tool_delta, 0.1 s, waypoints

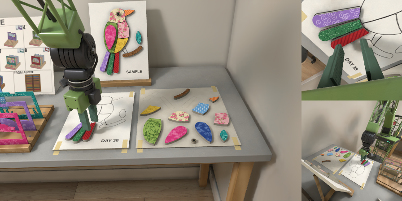R -202 473 579, 0 100 0, 35 0 94, 33. Camera 503, -2 56 83, 100 4 0

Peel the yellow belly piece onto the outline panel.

R489515495500500519510
